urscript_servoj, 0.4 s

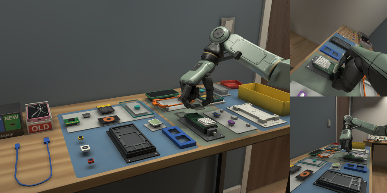R joints -62 10 100 39 -105 -61, 156 430 62, -10 -13 -99, -75 66 -1, 16, tips 22 31 129, 23 80 131, 8 53 79, -13 50 71. Torso joints 736. Base. Camera -693 214 408, 85 42 -33, 44 -90 -1
servoj([-1.0900, 0.1754, 1.7396, 0.6816, -1.8245, -1.0603])
rq_move(219)
set_thumb([0.022, 0.031, 0.129])
set_index([0.023, 0.080, 0.131])
set_middle([0.008, 0.053, 0.079])
set_ring([-0.013, 0.050, 0.071])
set_torso([0.736])
set_base([0.000, 0.000, 0.0000])

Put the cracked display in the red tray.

servoj([-0.9177, 0.2094, 1.7250, 0.6398, -1.8043, -1.0624])
rq_move(252)
set_thumb([0.023, 0.037, 0.126])
set_index([0.024, 0.072, 0.128])
set_middle([0.008, 0.054, 0.076])
set_ring([-0.013, 0.051, 0.068])
set_base([0.000, 0.000, -0.0003])
